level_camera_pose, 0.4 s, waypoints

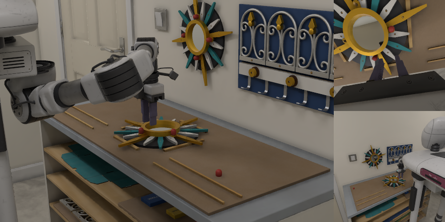R -68 479 1504, 0 100 0, 56 0 -83, 32. Base. Camera 569, -1 29 96, 100 3 0
R483620626500600500556500417032 B500500500

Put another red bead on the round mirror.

R507618596500600500556500417032
